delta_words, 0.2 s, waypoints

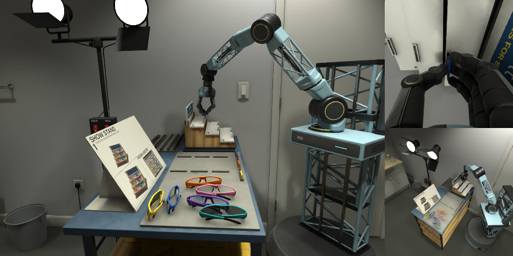R 79 248 1616, -10 98 15, -99 -11 10, 0, tips 0 -13 176, 30 10 178, 0 11 178, -30 9 177. Base. Camera 452, -1 22 98, 100 3 0

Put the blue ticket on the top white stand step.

R down 4 tipaway 0 close 1t500508497i500497499m500494498r500497498 B500500500
